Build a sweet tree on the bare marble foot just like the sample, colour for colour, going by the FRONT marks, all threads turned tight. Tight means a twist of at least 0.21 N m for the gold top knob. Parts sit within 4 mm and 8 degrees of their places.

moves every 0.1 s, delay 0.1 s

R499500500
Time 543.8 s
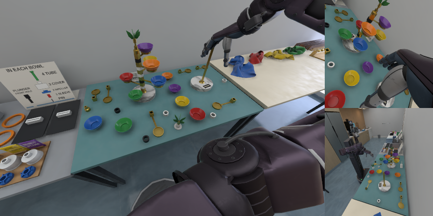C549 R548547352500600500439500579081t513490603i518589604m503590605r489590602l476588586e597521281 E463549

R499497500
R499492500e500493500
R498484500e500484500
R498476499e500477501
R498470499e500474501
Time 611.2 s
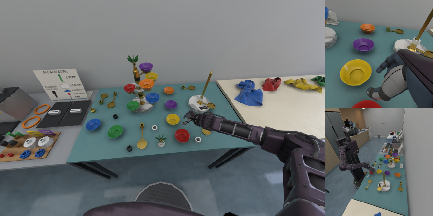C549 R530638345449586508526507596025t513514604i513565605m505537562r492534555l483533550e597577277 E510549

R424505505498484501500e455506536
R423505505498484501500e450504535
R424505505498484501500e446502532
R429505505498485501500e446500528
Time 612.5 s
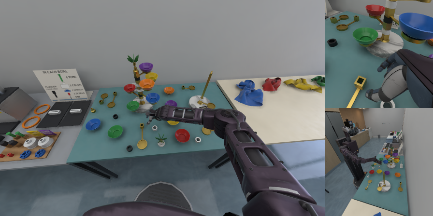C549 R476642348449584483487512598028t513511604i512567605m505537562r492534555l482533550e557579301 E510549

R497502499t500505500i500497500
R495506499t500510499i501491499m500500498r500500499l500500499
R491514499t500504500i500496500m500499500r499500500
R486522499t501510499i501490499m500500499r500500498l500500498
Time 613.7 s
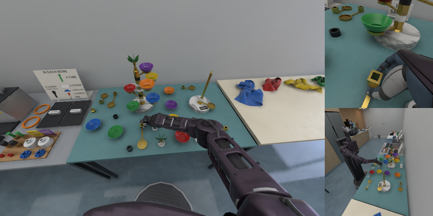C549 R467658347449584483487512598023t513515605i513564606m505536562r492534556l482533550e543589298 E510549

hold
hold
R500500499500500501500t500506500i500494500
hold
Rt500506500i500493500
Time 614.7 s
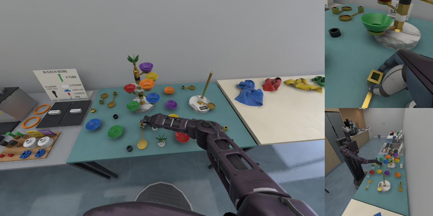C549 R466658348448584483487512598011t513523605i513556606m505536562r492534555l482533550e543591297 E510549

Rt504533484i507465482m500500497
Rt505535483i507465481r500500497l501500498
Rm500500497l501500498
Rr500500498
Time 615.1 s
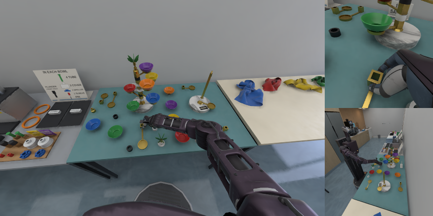C549 R466658348448584483487512598009t512524604i513554605m505537559r492534553l483533548e542591297 E510549

Ri507465481m500500497r500500498l500500498
Rt505535482r500500498l500500498
hold
Rm500500498r500500498l500500498
R500496500
R500492499
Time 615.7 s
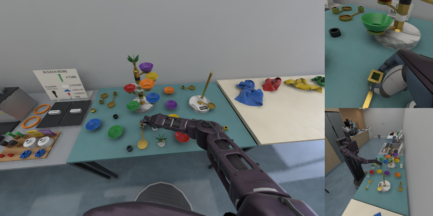C549 R466658348448584483487512598009t512524604i513554606m505537555r492533549l482533545e543591297 E510549

R499483499m500501498r500501499l500501499
R499474499
R500461500
R500450500t510534483r500501499l500501499
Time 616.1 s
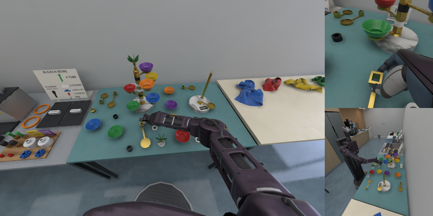C549 R467650348448584483487512598009t507525604i513554606m505538553r492534548l482534543e546587299 E510549

R500440499e518466513
R499433498e515460514
R500429499t513534483r499501499e514456513
R499426499e510456511
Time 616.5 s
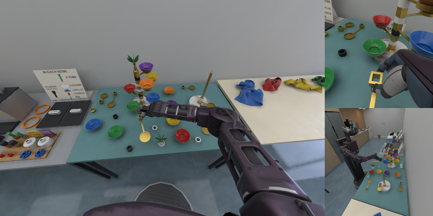C549 R467630348448584483487512599009t508524604i514554606m505538553r492535547l482535543e551578302 E510549

R499426499e507455509
R499425499e505453507
R499426498
R500426499
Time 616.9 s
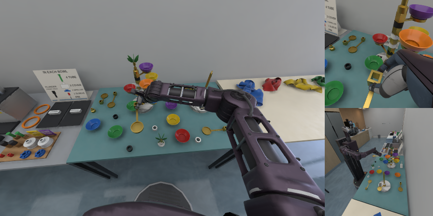C549 R467603348448584483487512599010t513524604i513554606m505538553r491536547l482535542e555562305 E510549

R499430499
R499438499
R499451499
R499464499e498477498
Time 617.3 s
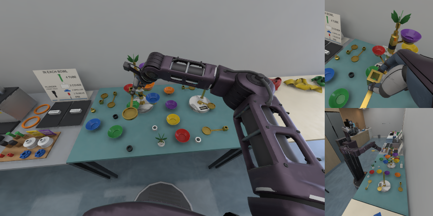C549 R466578348448584483487512598010t514523605i513554606m505538553r491536547l482535542e555547306 E510549

R499479499
R499490499
hold
hold
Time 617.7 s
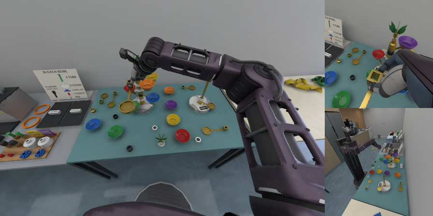C549 R466571348448584483487512598010t514523605i513554605m505538553r491536547l482535542e555541305 E510549

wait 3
R500500498
hold
Rt505535482i507466481
hold
hold
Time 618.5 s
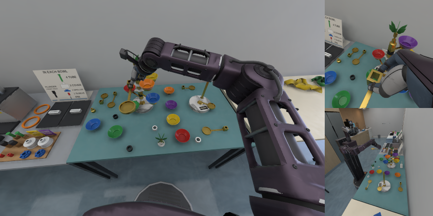C549 R467571348448584483487512598010t514523605i513554605m505538553r491536547l482535542e555541305 E510549

B501499500
B509493500
B522484500
R502500501499500500500 B533476500
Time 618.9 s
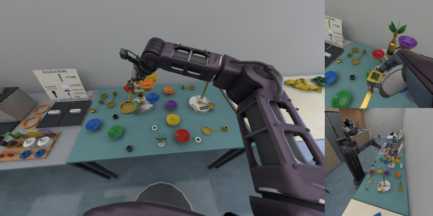C549 R467571348449584483487511598010t514524605i513554605m505538553r491536547l482535542e558541308 E510549

B536474500
B531477500
B518486500
hold
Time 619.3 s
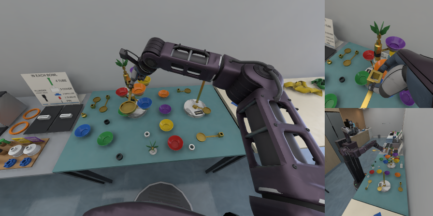C550 R466572347448584482487513598010t514524604i513554605m505538553r491536547l482535542e553541304 E510549

hold
hold
hold
hold
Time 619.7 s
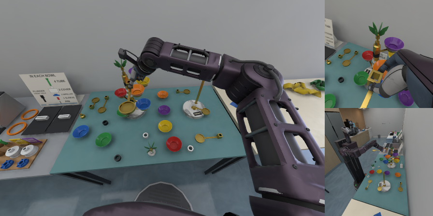C549 R466571347449584483487512598010t514524605i513554605m505538553r491536547l482535542e555541306 E510549

hold
hold
R500499498
R506499501500501500500t504535482
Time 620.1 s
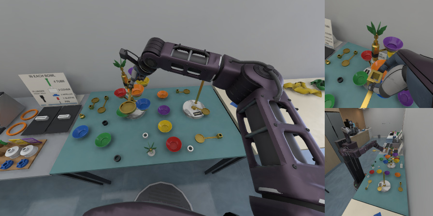C549 R466571347448584483487512598010t514524605i513554605m505538553r491536547l482535542e555541305 E510549

R516500505500503500500
R530500509500506500500
R543501513499508500500
R557501517499511500500
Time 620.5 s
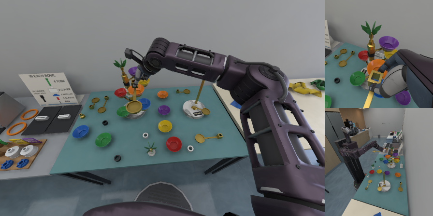C549 R472572349448584485490512599010t511524604i513554605m505538553r491536547l482535542e559542304 E510549

R565502520499513499500e543502484
R570502521500514499500t509535482e541501483
R570502521500514499500e539502481
R570502521500513500500e536505481
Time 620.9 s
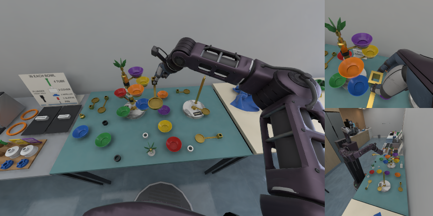C549 R494573357446584493506512599009t509524604i513554605m505538553r491536547l482535542e573543300 E510549

R570502522500514500500e531505482
R569502522499514499500e526504483
R569503522499514499500e522503484
R569502522500513499500e519501485
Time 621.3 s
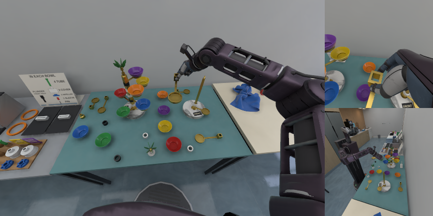C549 R521574366445584502523512597009t510524604i513554605m505538553r491536547l482535542e585545293 E510549

R569502522500514500500t510536482
R567502521500514499500
R563504520500513499500
R553505518500511499500
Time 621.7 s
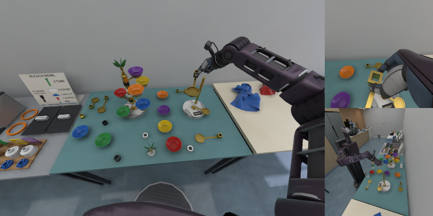C549 R547575375447584511539513591010t511524604i513554605m505538553r491536547l482535542e591546288 E510549

R541506515500509500500
R524507510500506500500
R512506506
hold
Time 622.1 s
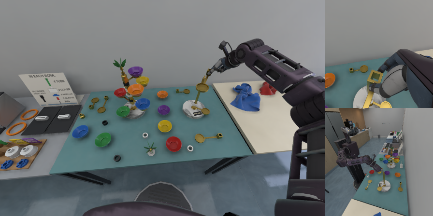C549 R564578381449584518550512586010t512523604i513554605m505538553r491536547l482535542e592548288 E510549

hold
hold
hold
hold
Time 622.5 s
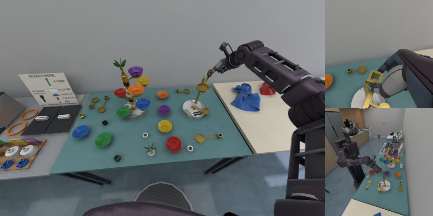C549 R565579382449584518551512585010t513523604i513554605m505538553r491536547l482535542e592548288 E510549

hold
R498498499
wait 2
R496499501499501501500
R493501503498501501500
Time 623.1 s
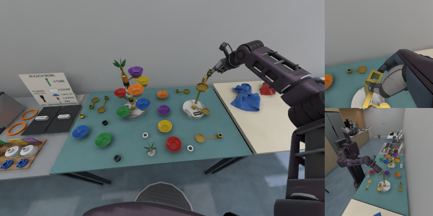C549 R565579382449584518551512585010t513523605i513554605m505538553r491536547l482535542e591548288 E510549

R490503506497501502500
R488505507496500502500
R491507506
R493509503
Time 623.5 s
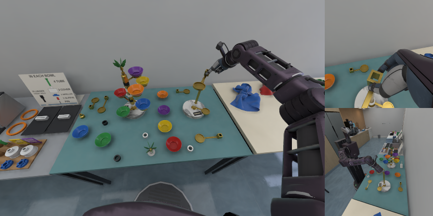C549 R561581385447584515551517584010t513523605i513554605m505538553r491536547l482535542e587549292 E510549

R497508500
R498505499
R499502499
hold
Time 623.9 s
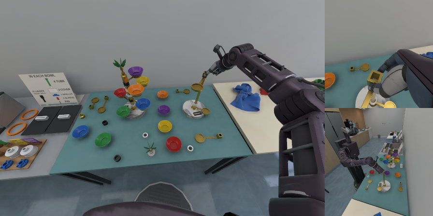C549 R561583385447584515551517584010t513523605i513554605m505538553r491536547l482535542e587550292 E510549

hold
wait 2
R499501498499501500500
R500503498
R500505498
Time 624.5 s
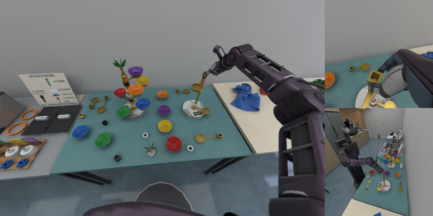C549 R561584385448584515552517584010t513523605i513554605m505538553r491536547l482535542e586551292 E510549

R500505498
R499505498
R498505499
R498504499
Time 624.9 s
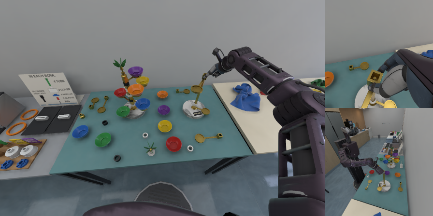C549 R561587385448584515552517584010t513523605i513554605m505538553r491536547l482535542e587552292 E510549

Ri507467482
hold
R499499499
hold
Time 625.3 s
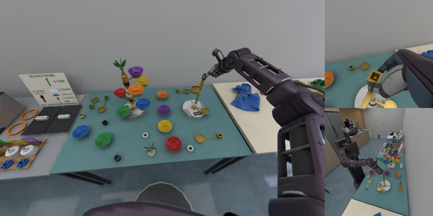C549 R561587385448584516552517584010t514523605i513553605m505538553r491536547l482535542e587552292 E510549

hold
hold
hold
hold
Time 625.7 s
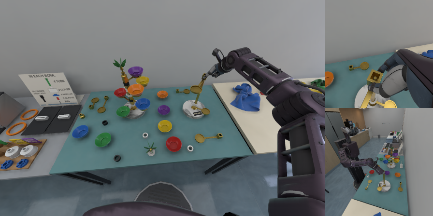C549 R561587385448584515552517584010t514523605i513553605m505538553r491536547l482535542e587552292 E510549

hold
R498501499500499500500
R498502499
hold
hold
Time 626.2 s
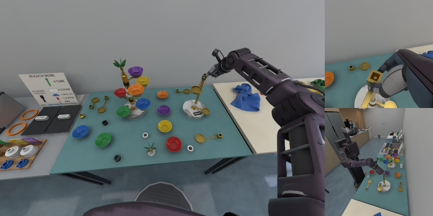C549 R561587386448584515551516584010t514523605i513554605m505538553r491536547l482535542e587552292 E510549

R499505499
R499511499
R499523499499500501500
R499531499
R499540499
